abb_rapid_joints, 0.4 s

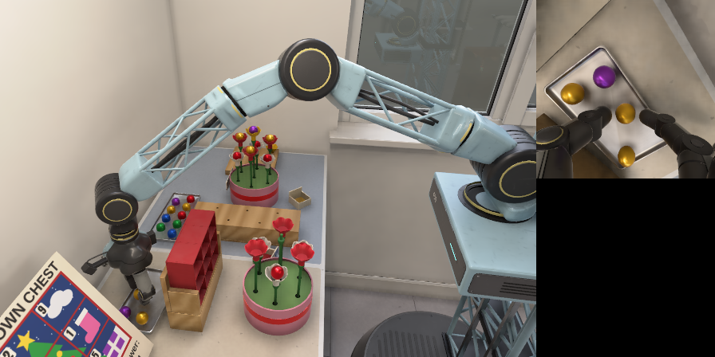R joints -3 63 23 66 -27 55 70, 886 222 36, 2 -2 -100, 76 -65 3, 36, tips 0 -31 176, 30 125 157, 0 29 178, -30 124 157. Torso joints 485. Base. Camera 473 820 786, 13 -83 -54, -99 -16 0
MoveAbsJ [-3.5,62.5,23.1,66.4,-26.6,55.2,70.4], vmax, fine, tool0;
g_MoveTo 35.8;
Set_thumb [0.0,-30.6,176.2];
Set_index [30.3,124.8,156.8];
Set_middle [0.0,28.5,178.4];
Set_ring [-30.3,124.4,156.8];
Set_torso [484.9];
Set_base [0.0,0.0,0.0];

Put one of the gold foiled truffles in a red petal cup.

MoveAbsJ [-3.5,62.6,23.0,66.5,-26.6,54.8,70.5], vmax, fine, tool0;
g_MoveTo 32.4;
Set_thumb [0.0,-27.7,176.2];
Set_index [30.3,124.8,156.9];
Set_middle [0.0,26.5,178.4];
Set_base [0.0,-0.1,0.0];
